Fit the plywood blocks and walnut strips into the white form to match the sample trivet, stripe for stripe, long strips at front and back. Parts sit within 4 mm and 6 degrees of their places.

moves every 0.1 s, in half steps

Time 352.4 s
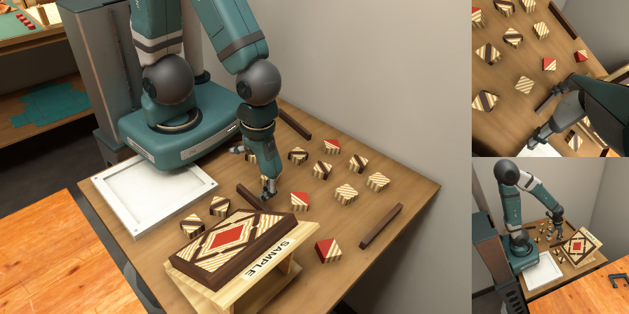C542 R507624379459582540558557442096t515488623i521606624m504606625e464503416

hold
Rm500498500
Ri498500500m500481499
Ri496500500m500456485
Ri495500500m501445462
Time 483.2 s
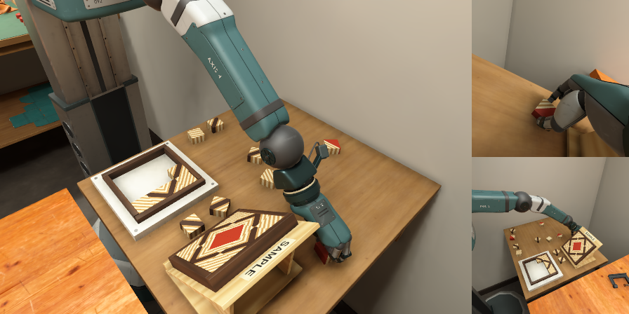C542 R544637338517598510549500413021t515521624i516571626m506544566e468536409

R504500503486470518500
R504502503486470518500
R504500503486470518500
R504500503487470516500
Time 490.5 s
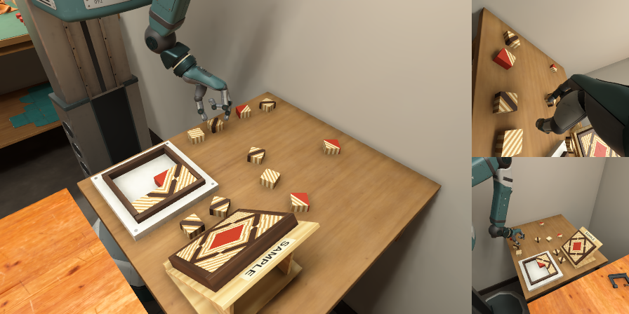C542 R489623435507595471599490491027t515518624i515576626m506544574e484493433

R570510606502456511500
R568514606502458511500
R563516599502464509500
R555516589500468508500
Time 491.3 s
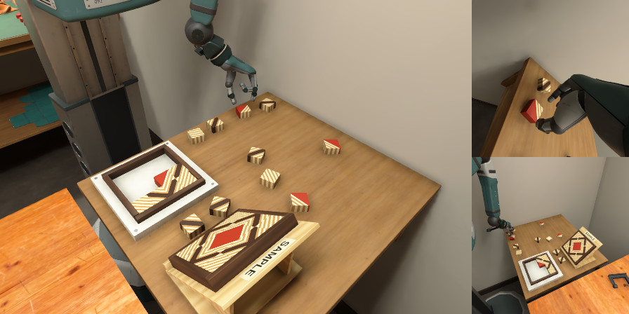C542 R507629464507596474596500529027t515518624i515576626m506544574e491490464

hold
R500500502
hold
hold
R500518500
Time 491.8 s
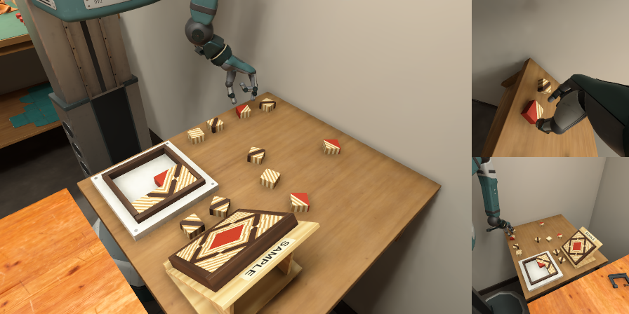C542 R507629464508596474596500529027t515518624i515576626m506544574e491490465

R500536500
R500538500
R500530500
R498520500
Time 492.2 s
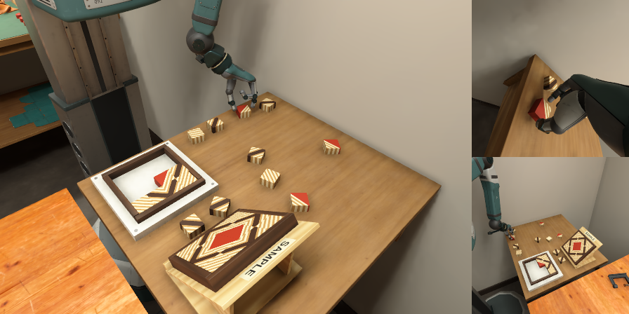C542 R507636464507596474596500529027t515518624i515576626m506544574e493497465

R500512500
R500506500
hold
hold
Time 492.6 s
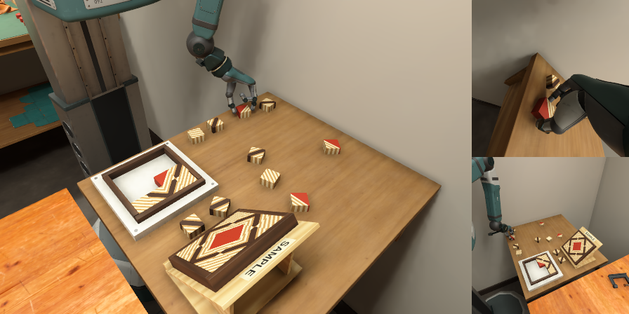C542 R507638464508596474596500529027t515518624i515576626m506544574e494499465

Rt500505500i500494499
hold
Ri500494499
Rt500500501i500499500
Rt500502500i500497500m500500499
Rt500506499i500494499m500500497
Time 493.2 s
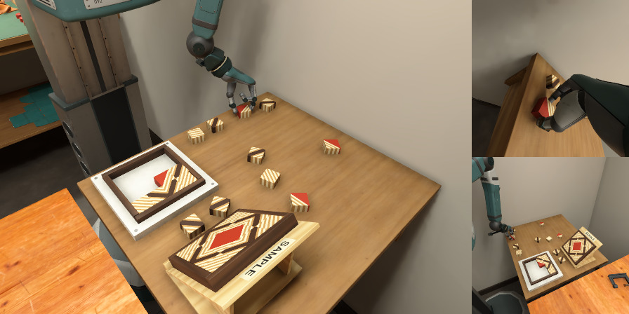C542 R507638464508596474596500529022t515521625i515571625m506544574e494499465

hold
Rt500507499i501493499m500500497
Rm500500497
Rm500500497
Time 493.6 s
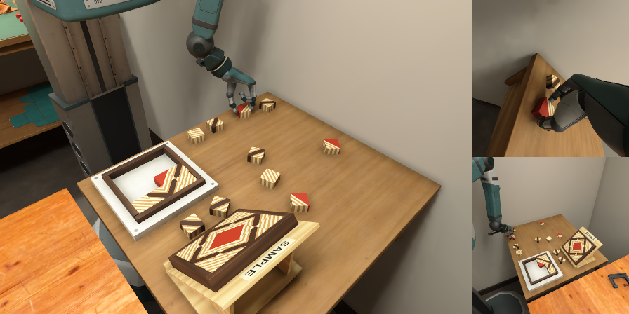C542 R507638464508596474596500529020t515522624i515571625m506544570e494499465

Rm500500497
R500496500
R498478498m500500497
R493458493500502500500
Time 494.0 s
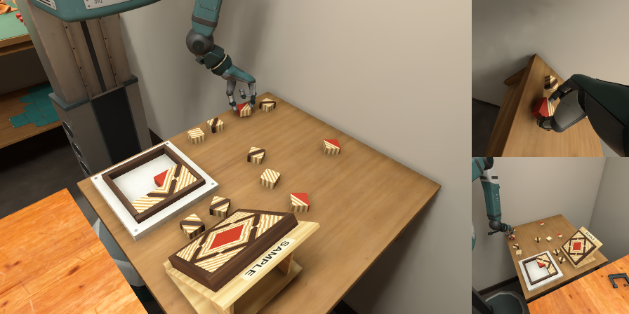C542 R507636464508596474596500529020t515522624i515571625m506544567e493497465

R476446468500510500500
R457448440500520500500m500501498
R441458418502528500500
R434468407502534500500
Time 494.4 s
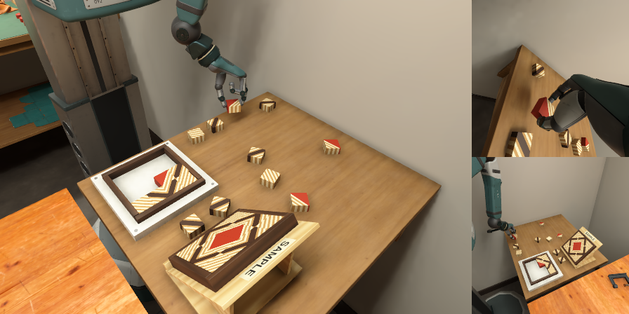C542 R497625451503597474599500513021t515522624i515571625m506545564e489488455

R429478401500538500500
R429484399500540500500
R427488397500544500500
R425492397500544500500
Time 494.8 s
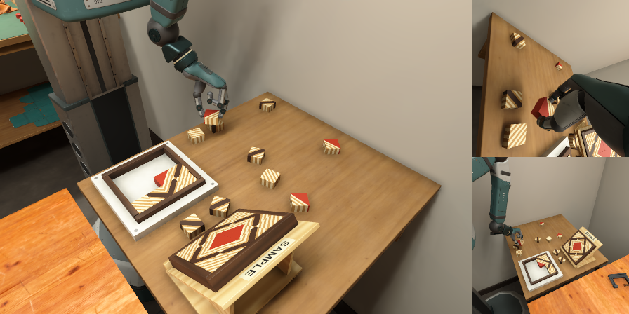C542 R482621431496597475599500483021t515522624i515571625m506545564e482486435

R425496397500546500500
R425498397500546500500
R425500397500546500500
R423502396500544500500
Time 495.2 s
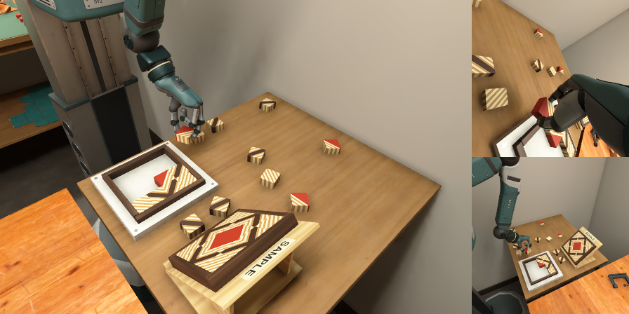C542 R467621411489597479588500452021t515522624i515571625m506545564e467485414

R424506394500544500500
R425508397500542500500
R430512406500538500500
R435514417500530500500
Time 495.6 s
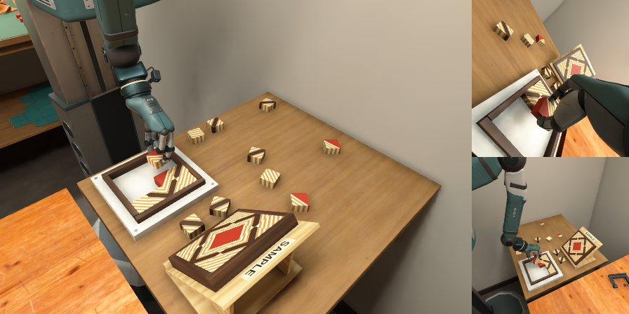C542 R453623391484597484571500429021t515522624i515571625m506545564e449485401

R450516435500522500500
R465514454500516500500
R479510475
hold
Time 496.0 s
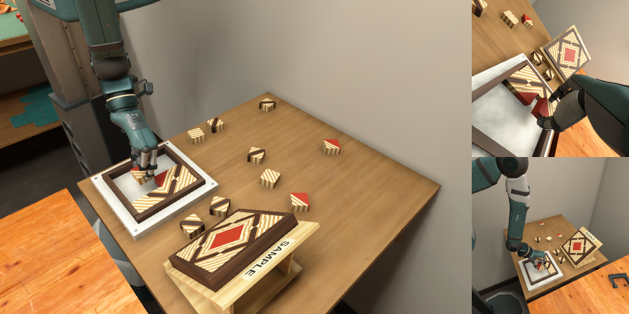C542 R446626383482597486563500423021t515522624i515571625m506545564e441487396

hold
R500498500500500500500
hold
R500502500
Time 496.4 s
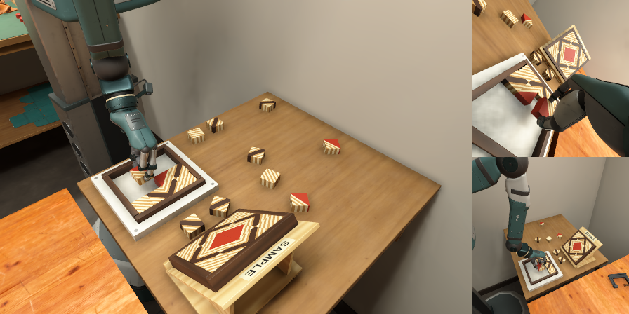C542 R446626383482597486563500423021t515522624i515571625m506545564e441487396

R500516502
R502528502
R504532503
R504532503502500500500
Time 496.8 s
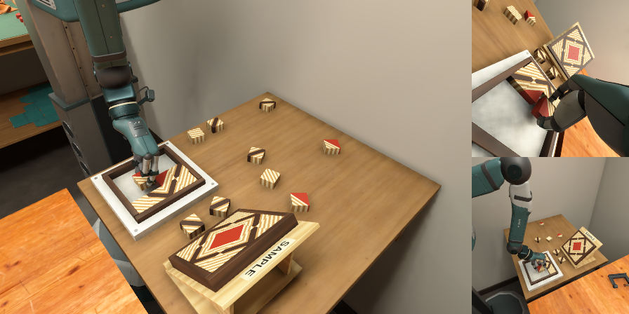C542 R447631383482597486564500423021t515522624i515571625m506545564e442492394

R504524503
R504516503t501505499i500495499
R504508503t500502500i500498500
R502504502498500498500t500499500i500501500
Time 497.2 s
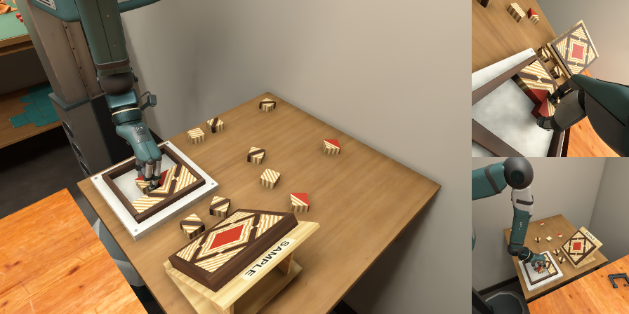C542 R447634384482598487564501423021t515522624i515571625m506545564e443496393

R500498502487500493500t500497500i500503500
R495494503474500488500t500496500i500504500
R493494505468500487500
R496494501468502487500m500499503
